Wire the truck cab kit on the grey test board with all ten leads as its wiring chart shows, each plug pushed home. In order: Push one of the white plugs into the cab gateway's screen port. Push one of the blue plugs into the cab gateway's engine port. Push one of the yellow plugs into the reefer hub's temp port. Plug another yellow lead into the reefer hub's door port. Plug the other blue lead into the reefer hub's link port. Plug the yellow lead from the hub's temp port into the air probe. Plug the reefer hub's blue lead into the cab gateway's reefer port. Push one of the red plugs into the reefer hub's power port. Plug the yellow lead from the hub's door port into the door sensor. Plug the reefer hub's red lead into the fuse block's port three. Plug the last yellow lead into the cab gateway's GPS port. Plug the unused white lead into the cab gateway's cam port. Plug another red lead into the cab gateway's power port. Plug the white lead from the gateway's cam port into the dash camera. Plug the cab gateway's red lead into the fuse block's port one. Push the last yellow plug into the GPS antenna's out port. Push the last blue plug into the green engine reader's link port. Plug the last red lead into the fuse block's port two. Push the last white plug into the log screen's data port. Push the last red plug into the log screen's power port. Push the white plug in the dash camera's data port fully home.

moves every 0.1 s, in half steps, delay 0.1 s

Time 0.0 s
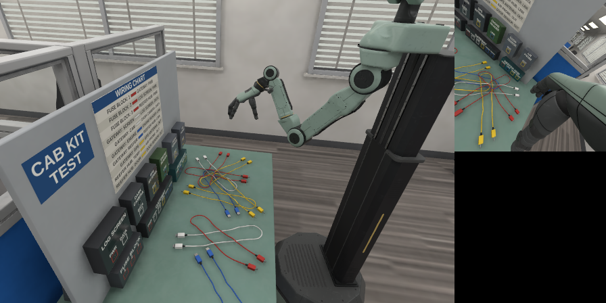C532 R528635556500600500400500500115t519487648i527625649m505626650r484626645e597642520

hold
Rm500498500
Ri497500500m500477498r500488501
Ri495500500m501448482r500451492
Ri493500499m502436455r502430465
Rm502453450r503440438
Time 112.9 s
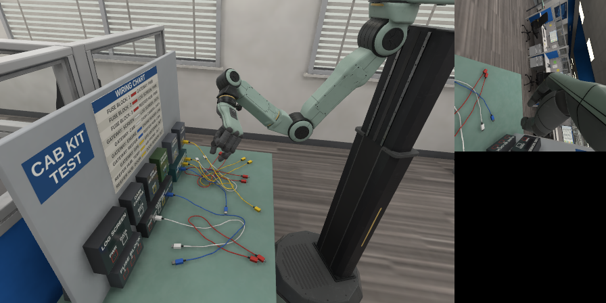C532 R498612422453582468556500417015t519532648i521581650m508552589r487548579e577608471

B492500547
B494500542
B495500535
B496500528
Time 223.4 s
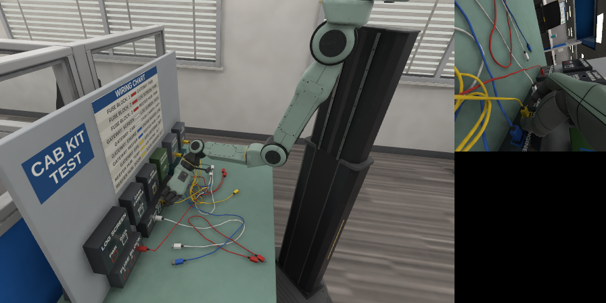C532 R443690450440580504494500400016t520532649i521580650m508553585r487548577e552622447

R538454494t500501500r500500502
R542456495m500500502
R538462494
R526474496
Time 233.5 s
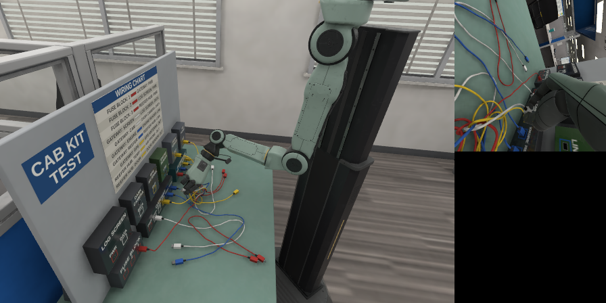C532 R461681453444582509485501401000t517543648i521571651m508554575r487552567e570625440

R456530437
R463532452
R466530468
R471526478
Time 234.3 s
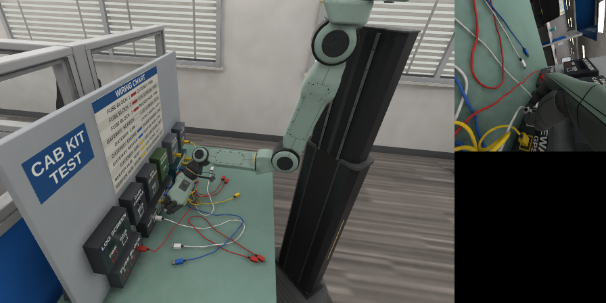C532 R447692437444582508486500401000t516544648i522571651m508554575r487552567e560624441

Rt509521493i504477491m500501498r500500499
Rt507518494i502480493m500500499
hold
Ri502480493m500500501r500500501
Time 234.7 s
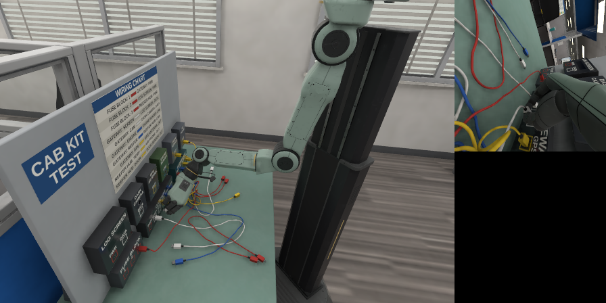C532 R447692437443582508486500401001t518543649i522571651m508555574r487552566e560624441

hold
hold
hold
hold
hold
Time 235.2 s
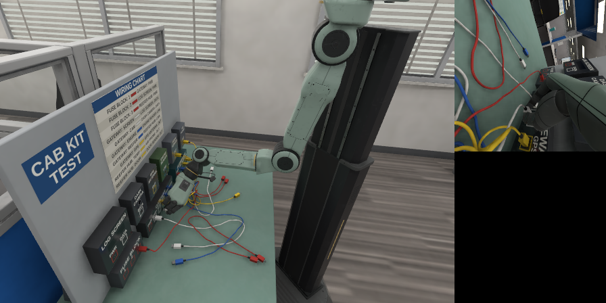C532 R447692437443582508486500401001t518542649i521571651m508555575r487552567e560624441

hold
R494502502494506508500
R486504505487512513500
R488504505489508509500t505523492i504476491m500499501
R490502501t505519494i504480493
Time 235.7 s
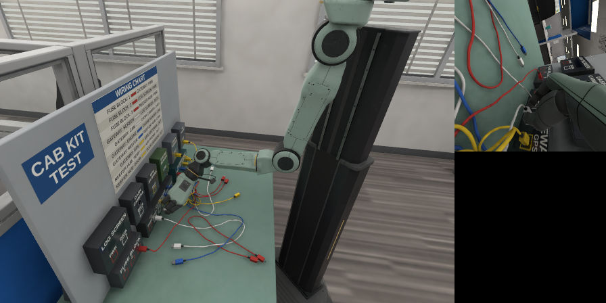C532 R445692438440580507481494402001t518542649i521571651m508555575r487552567e561624441

R490500501
R488500501
R488500501
R490500501
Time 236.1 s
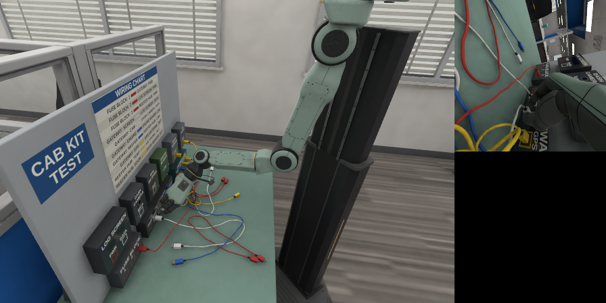C532 R443692438439579506481492402001t519542649i523571651m508554576r487552567e559624442

R492500502t504522493i501479492
Rt504525491i502475490
Rt505529489i504472488
Rt506533486i506468485
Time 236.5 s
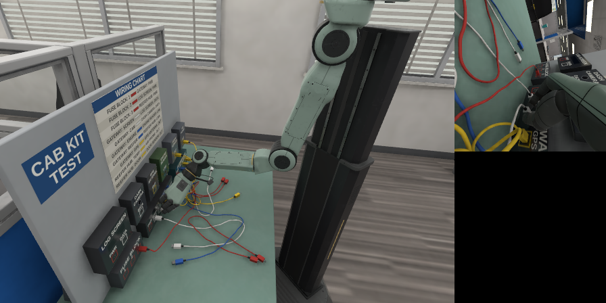C532 R442692438439579506481492402001t519542649i521570651m508554576r487552567e558623442

Rt507536484i507465483
Rt507540481i508462480
hold
hold
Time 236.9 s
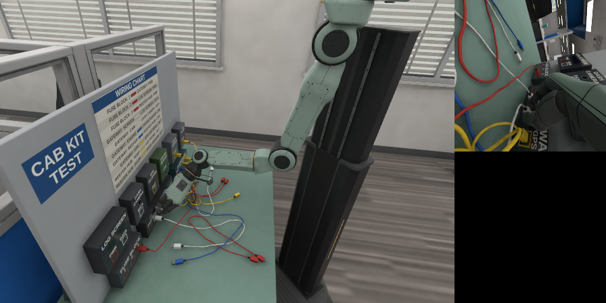C532 R442692438439579506481492402000t519542649i522570651m508554576r487552567e558623442

R490502501500498500500t507539482
R486502503500496500500
R484502505502492502500
R480502507502488502500
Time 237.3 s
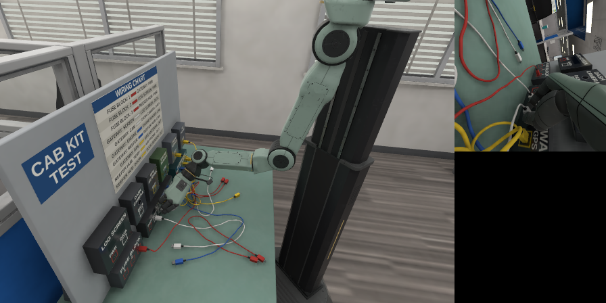C532 R441693438439579505482492402000t519542649i522570650m508554576r487552567e556623443

R478502507
R480502505500498500500
R480502505
hold
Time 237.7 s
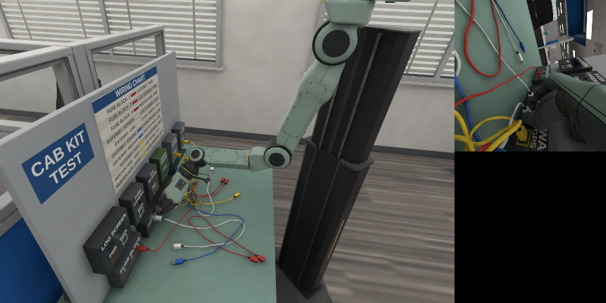C532 R440692438439579501488492401000t520542649i522570650m508554576r487552567e553622444

hold
R494502500500510500500
R504498496500516500500
R506498496502512502500
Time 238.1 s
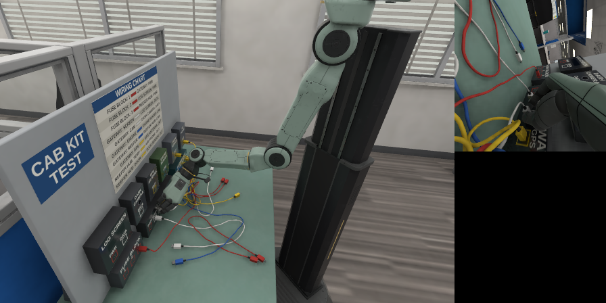C532 R440692438439579503485492401000t520542649i521570651m508554576r487552567e554623443

hold
Rt505536484i507464482
Rt506537483i507463482
Rt507539482i508462480
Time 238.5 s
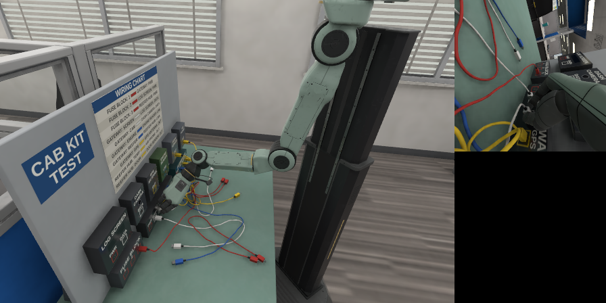C532 R440692438438578507480493402000t519542649i521570651m508554576r487552567e557623442

hold
hold
Rt504520493i504479492
Rt501500500i501500500
Rt500499500
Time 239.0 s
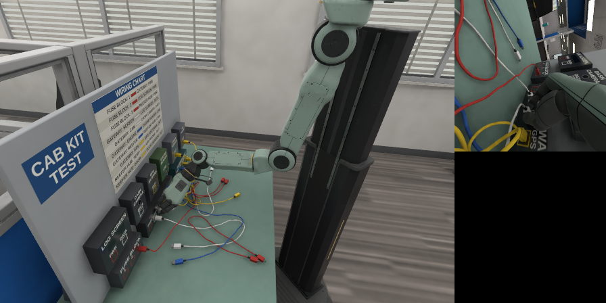C532 R440692438438578507480493402001t518542649i522570651m508554576r487552567e558623442

Ri499501500
R502500500t500500499
Ri499500499
Rt501496499i500504499m500500501r500500501
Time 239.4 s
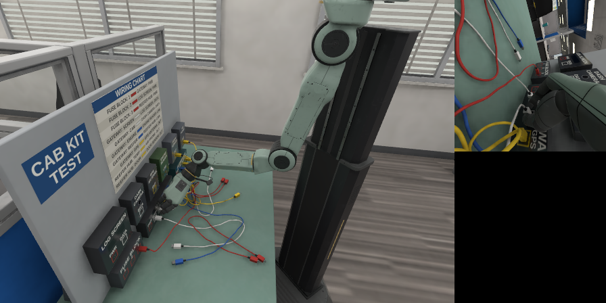C532 R441692438438578507480493402004t518540649i521573651m508554576r487552567e558623442

Rt501492500i499508499m500500502r500498505
Rt501492500i499509499m500499508r500496508
Rt501496501i499504500m500499506r500497508
Rm500497506r500499506
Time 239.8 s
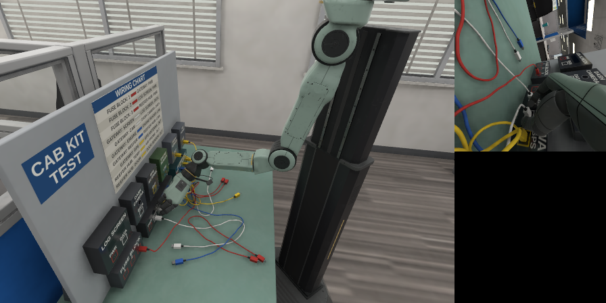C532 R441692438438579507480493402015t519532648i521581650m508553581r487549573e558623442

Rm500498505r500500505
R504492498
R512474499i500499500
R524460497m500501502
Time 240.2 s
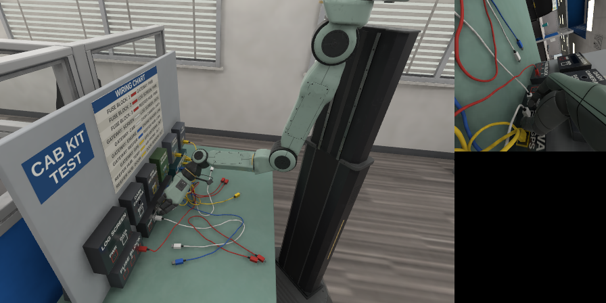C532 R442691438438579507480493402014t520532649i520581650m508550587r487549579e558624442

R536452494
R543454493
R538462494m500501502
R526474498
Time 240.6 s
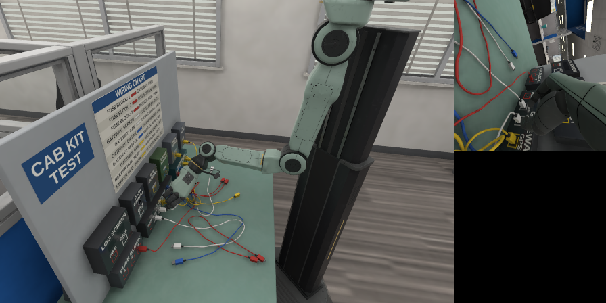C532 R450680437438578507480493402014t520532649i520580650m508551588r487549579e567625439

hold
R500500500
hold
hold
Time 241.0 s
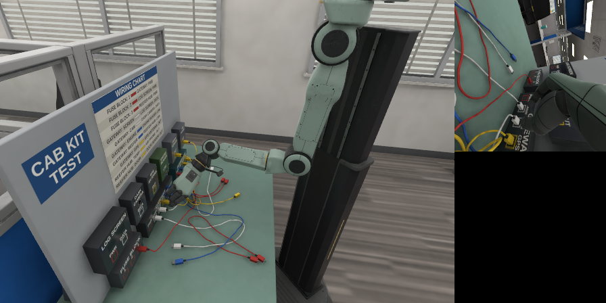C532 R452678437438578507480493402014t520532649i520580650m508552590r487549579e571625438

hold
R536472494t500499500i500501500
R571448492
R580448501498508498500
R575460513498516496500
